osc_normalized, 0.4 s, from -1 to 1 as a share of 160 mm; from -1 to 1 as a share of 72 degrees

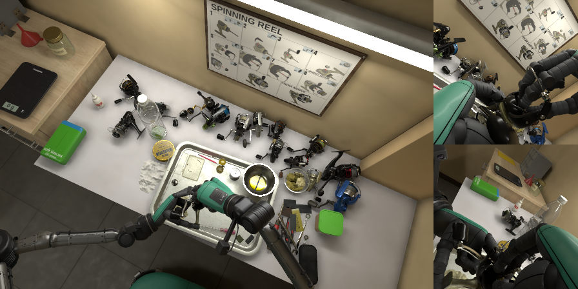R 519 9 215, -2 25 -97, 30 93 23, 7, tips 15 35 125, 24 57 126, 6 57 125, -10 41 66, -21 39 60. L 497 16 173, 20 -98 -5, -98 -20 -1, 81, tips 16 2 125, 23 -93 125, 5 -94 125, -10 -43 55, -22 -42 51. Base. Camera 399 -78 1039, 34 12 -93, 35 -94 0

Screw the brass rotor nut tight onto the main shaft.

[0.001, 0.002, 0.002, -0.002, -0.002, 0.000, 1.00, 0.003, 0.006, -0.004, 0.001, -0.015, 0.001, 0.000, -0.015, -0.002, 0.000, -0.001, -0.006, 0.000, 0.000, 0.000, 0.000, 0.000, 0.000, 0.000, 0.000, 0.000, -0.38, 0.000, 0.000, 0.000, 0.000, 0.000, 0.000, 0.000, 0.000, 0.000, 0.000, 0.000, 0.000, 0.000, 0.000, 0.000, 0.000, 0.000, 0.000]
